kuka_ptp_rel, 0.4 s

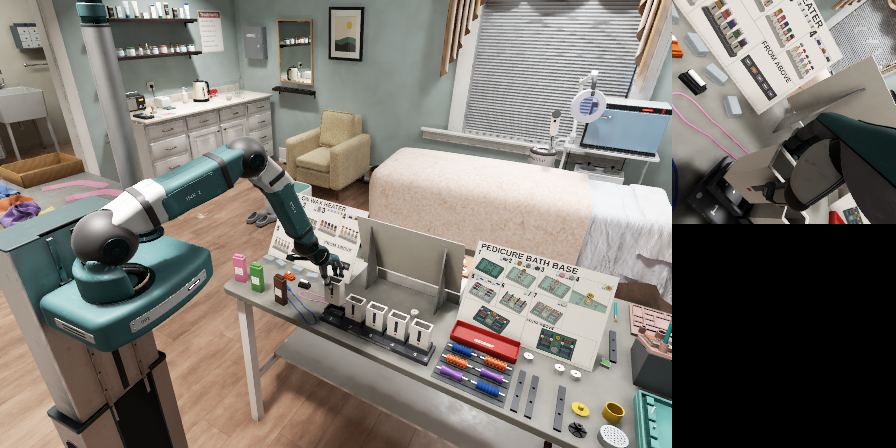R joints -70 68 88 -15 -20, 272 591 149, 22 0 -98, 7 100 1, 31, tips 15 24 124, 21 69 125, 4 70 125. Torso joints 904. Base. Camera 750 -414 958, -38 80 -46, 90 43 1

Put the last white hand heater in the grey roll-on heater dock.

PTP_REL {A1 0.54, A2 0.74, A3 -0.27, A4 -0.42, A5 0.01}
GRIP(16.5)
